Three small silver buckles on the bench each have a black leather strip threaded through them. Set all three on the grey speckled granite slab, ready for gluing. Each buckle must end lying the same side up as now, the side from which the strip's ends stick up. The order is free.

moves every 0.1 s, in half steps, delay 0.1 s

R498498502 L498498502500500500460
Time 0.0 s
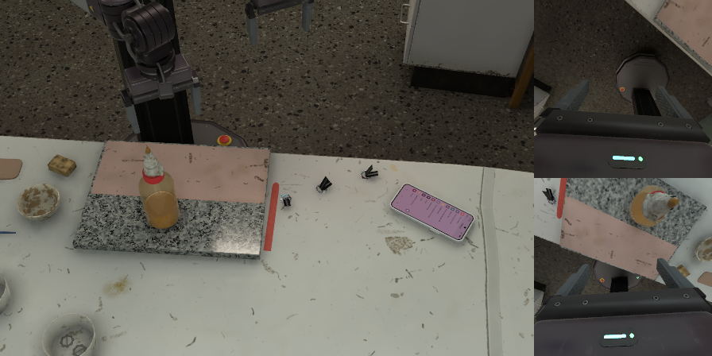C551 R449719461500600500408500461110e385671524 L504715518500600500408500461110e474665604

R496498504 L512500486496504498460
R492500508 L533504461490512496460
R490500512 L551508441488516496500
R488500516 L561510429488516496460
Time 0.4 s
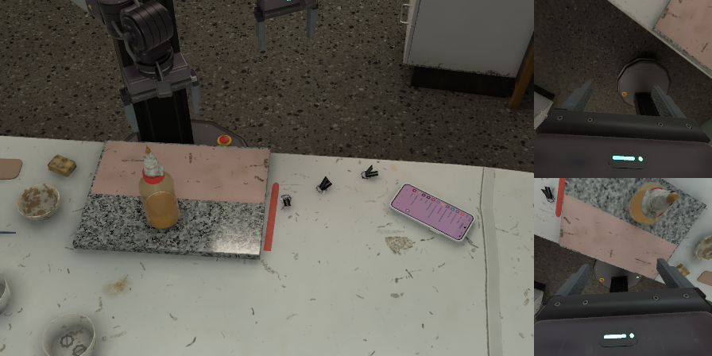C551 R448719462500600500408500461110e385671525 L509716513501600496406500466090e474666601

R486498518 L565508423486516496460
R484498520 L565508423486516496474
R482500522 L565508425486516496500
R482498522 L565508425486516496500
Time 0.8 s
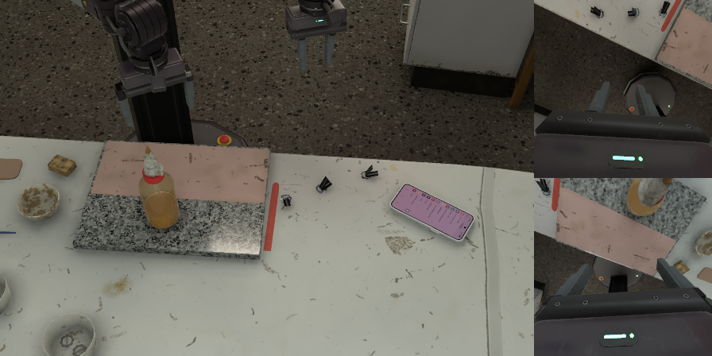C551 R445719465500600500408500461110e381671528 L524719496503599486402500478043e475670583

R482498522 L565508425486516496500
R482500520 L565506423484516498500
R484500520 L565506425484516498500
R484500518 L563508427486516498500
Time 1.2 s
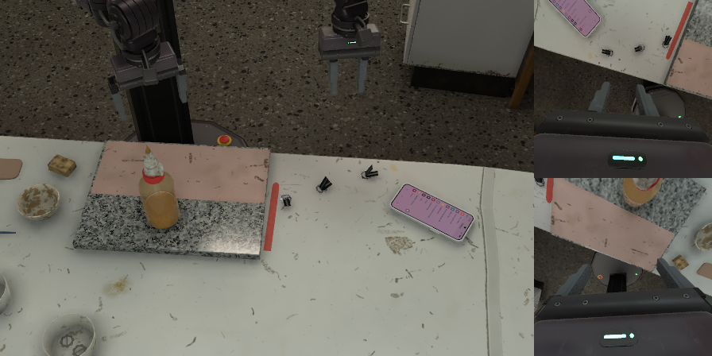C551 R441719469500600500408500461110e377671532 L539721479502597475400499491043e479670565

R486498516 L557506435486516498500
R488500514 L549504445486514500500
R492500510 L531502464490510500500
L512498486
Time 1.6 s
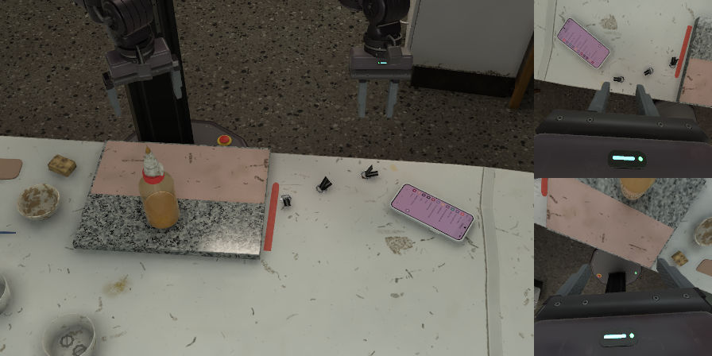C551 R439719472500600500408500461110e374671535 L551722465499594465400499502043e488667550

R498498504
L498496504498500498500
hold
L498500502
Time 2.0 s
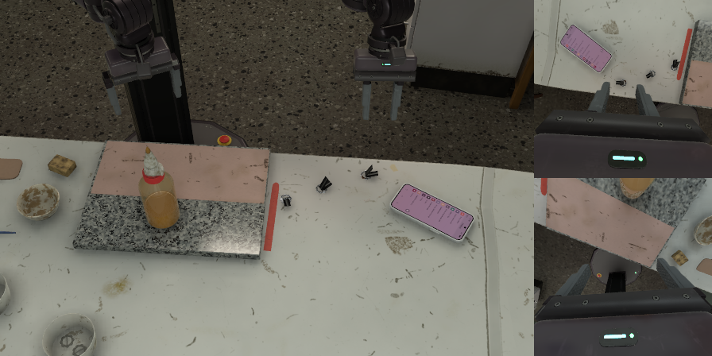C551 R439719473500600500408500461110e374671535 L551722464499593464400500504043e489666549

hold
hold
hold
L498498504
hold
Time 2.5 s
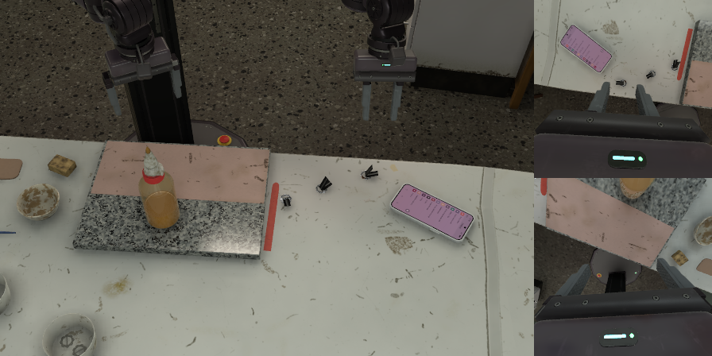C551 R439719473500600500408500461110e374671535 L551722464499593464400500504043e489666549

hold
hold
R498504500 L498502502
R498514500e504514498 L498512502e504512496
R498526502e504530498 L498526502e504528496
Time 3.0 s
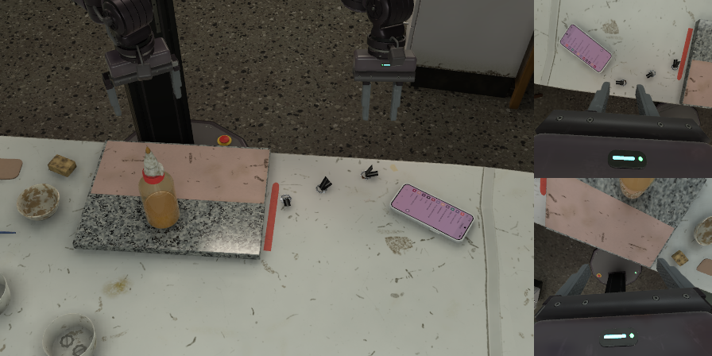C551 R439719473500600500408500461110e374671535 L551723464499593464400500504043e489666549

R498538502e502540498 L498538502e504538496
R498548502e502542498 L498546500e506540498
R498548502e504542498 L498546500e506540498
R498544502e504542498 L498544502e504540496
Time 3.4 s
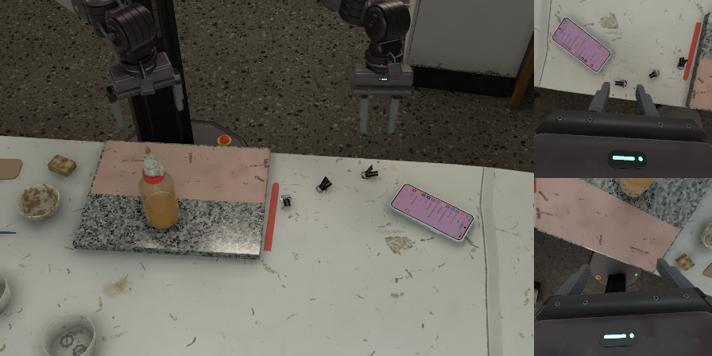C551 R439729473500600500408500461110e374678535 L551733464499593464400500504043e489674549

R500540502e504542498 L498540502e504540496
R498538502e504542498 L498538502e504540496
R498536500e504542498 L500536502e504540496
R498540500e504542498 L498538502e504540496
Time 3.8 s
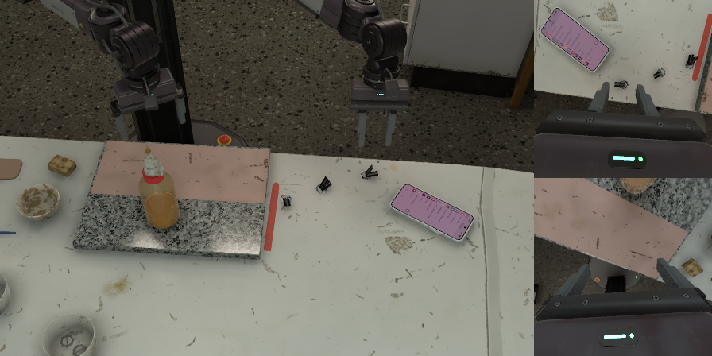C551 R439738473500600500408500461110e374687536 L551742464499593464400500504043e489683549

R500540502e502542498 L498538502e504540498
R498538502e502542498 L498538502e504540498
R498538502e502542498 L498538502e504540496
R498536502e502542498 L498536502e502540496
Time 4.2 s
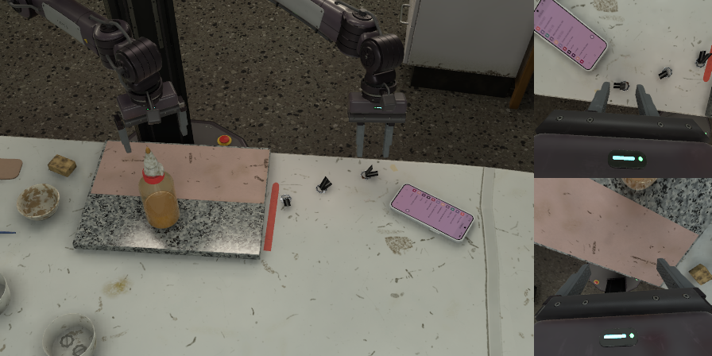C551 R439747473500600500408500461110e374697535 L551751464499593464400500504043e489692549

R498528502e504542496 L498526500e502540496
R498514500e504526496 L498512500e502524496
hold
hold
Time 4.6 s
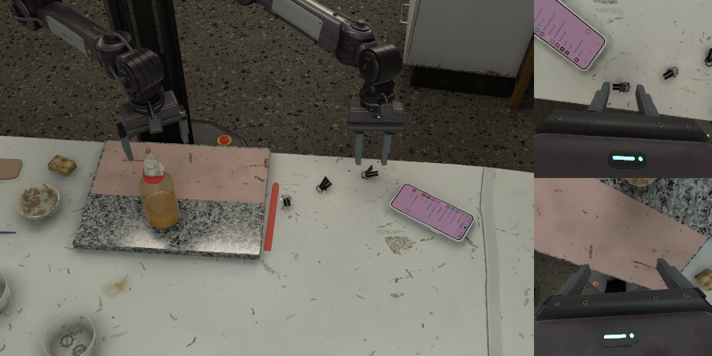C551 R439752472500600500408500461110e374705535 L551756464499593464400500504043e489700549

hold
L500500502
L500500502
L500510502
L500526500
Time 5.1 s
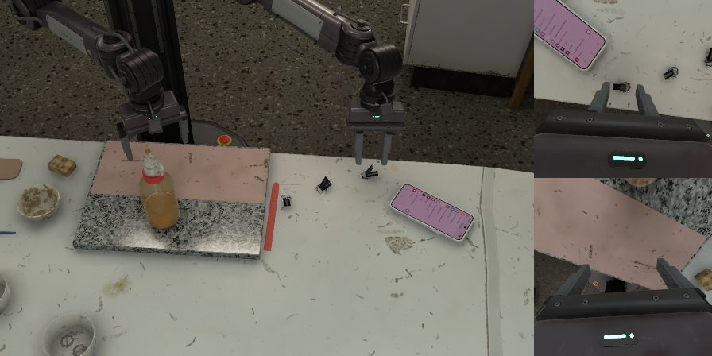C551 R439752473500600500408500461110e374704535 L551756464499593464400500504043e489700549

L500534500502500502500
L498530500
L498518502
L498506502
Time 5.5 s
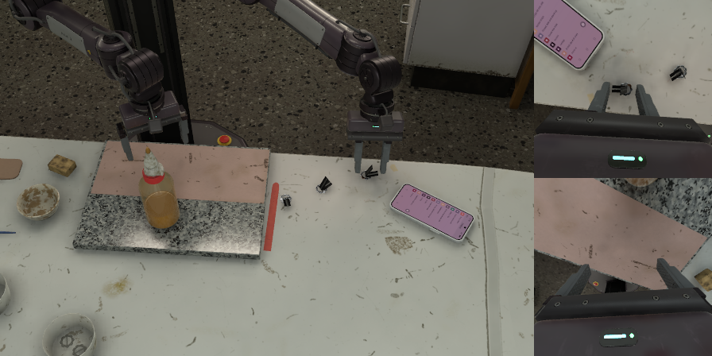C551 R439752473500600500408500461110e374704535 L551763464498594465400499504043e491700549

hold
hold
L500498502500500498460
L500498502500500498460
L498498502500500500460
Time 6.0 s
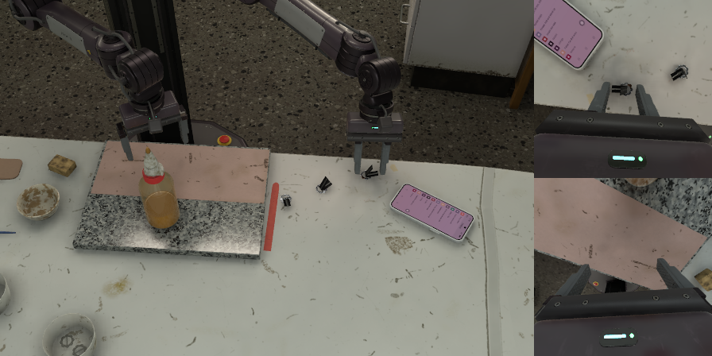C551 R439752473500600500408500461110e374704535 L551764464499594465400500504043e491700549

hold
L498498500498500500465
L498498500
L498498502500500500500
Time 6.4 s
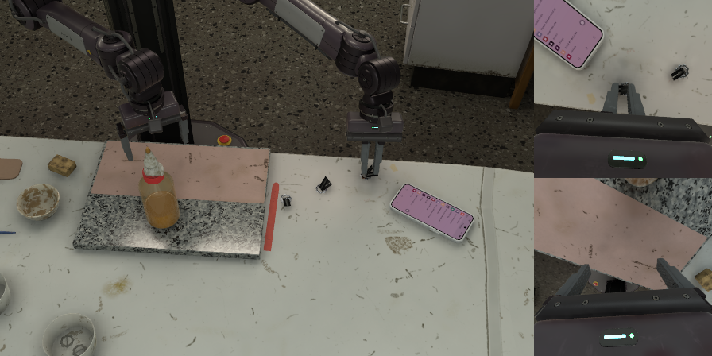C551 R439752473500600500408500461110e374704535 L552764464499593464400500503007e491700549

hold
L500488500
L498472500
L494452500
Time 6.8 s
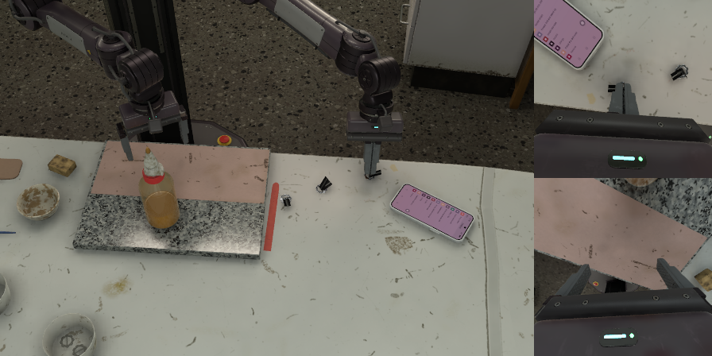C551 R439752473500600500408500461110e374704535 L552763464499593464400500503001e491700549

L488438496
L488446494
L492472498
hold
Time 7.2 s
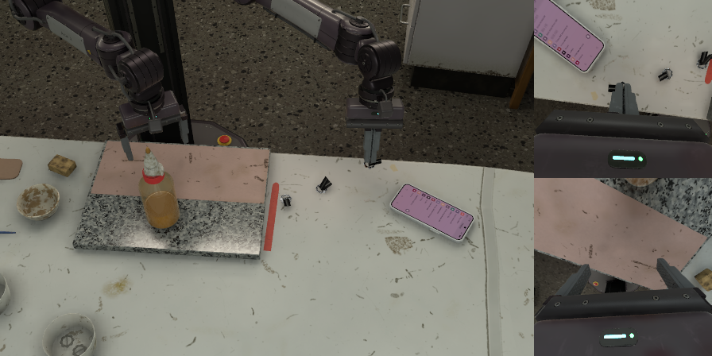C551 R439752473500600500408500461110e374704535 L550752463499593464400500503001e488700548

hold
L470494486500504500504
L439488467500506500500
L419486457500508500500
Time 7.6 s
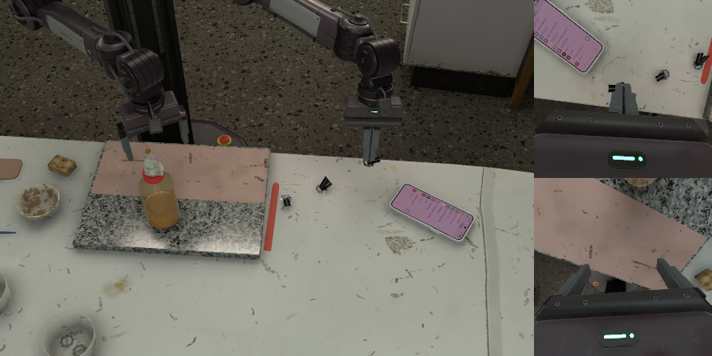C551 R439752473500600500408500461110e374704535 L548751462498593464400500505001e487700548

L411488453500508500500
L409492451500508500500
R500500502 L409496451498508500500
L409498451498508500500
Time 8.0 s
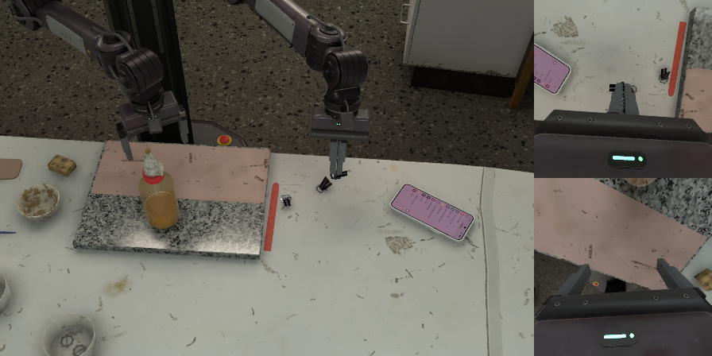C551 R439752473500600500408500461110e374704535 L529749451496594465401500510002e484700548

L407498450500508500500
L407496450500510500500e506492476
L407498452500510502500e510490474
L413498455498508502500e509484468
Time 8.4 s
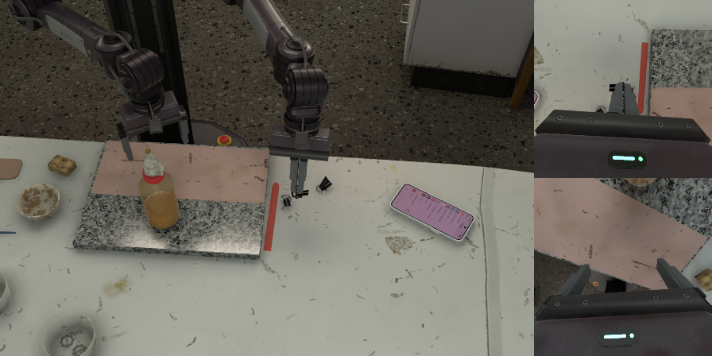C551 R439752473500600500408500461110e374705535 L509748439494594465401500517002e484699545

L419498457498508500500e503480464
L425504461500508500500e505480462
L435510467500508500500e503480462
L448520473498508500500
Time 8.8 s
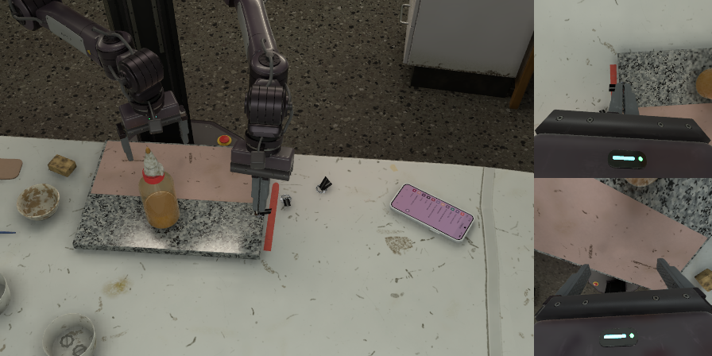C551 R439752473500600500408500461110e374704535 L491749429492594466403500522002e485695538

L462528481498508502500
L480532492500508502500
L492530498500506500500
L498524502
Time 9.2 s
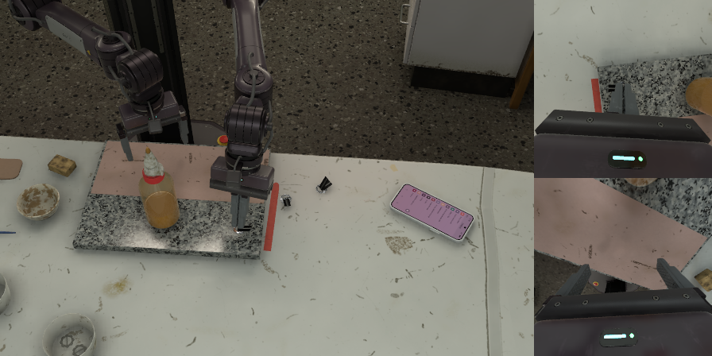C551 R439752473500600500408500461110e374704535 L482755424490593466404500528002e485692533

L500514502500500500537
L500506504500500500500
hold
hold
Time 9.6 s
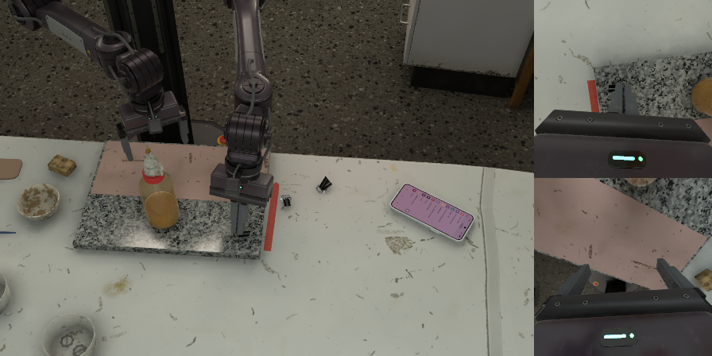C551 R439752473500600500408500461110e374704535 L482759424490593466404500529003e485691532

hold
hold
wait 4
L500496502
hold
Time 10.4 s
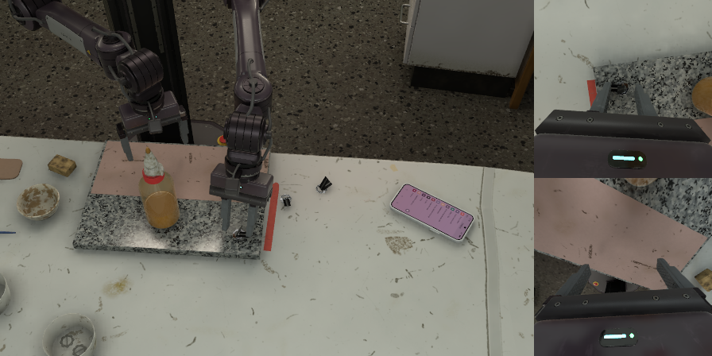C551 R439752473500600500408500461110e374704535 L482759424490594466404500529039e485692532

hold
hold
L512476510500506500500
L526456522502514498504
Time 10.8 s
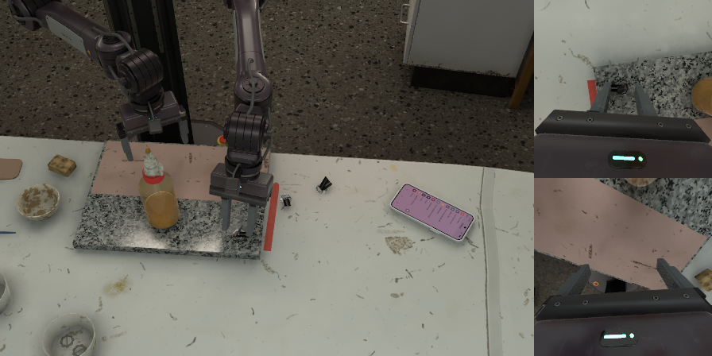C551 R439752473500600500408500461110e374704535 L482758424489594466405500530039e485692532

L549462539504520498500
L569482551506526498500
L577494555508530496500
L579498555508530496500
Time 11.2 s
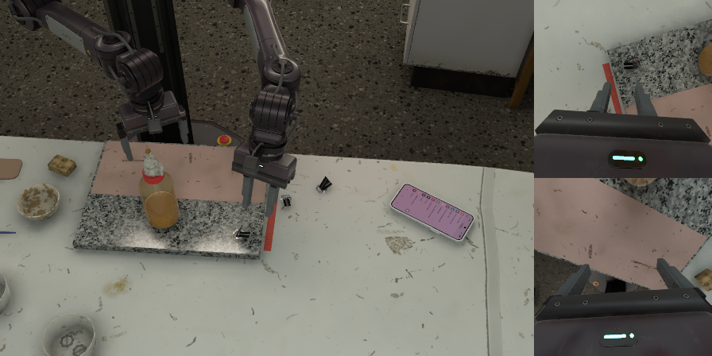C551 R439752473500600500408500461110e374704535 L494752433486595471411500545040e487694536

L577502557506528496500
L575504557506528496500
L575508557506530496500
L573510553506530494500
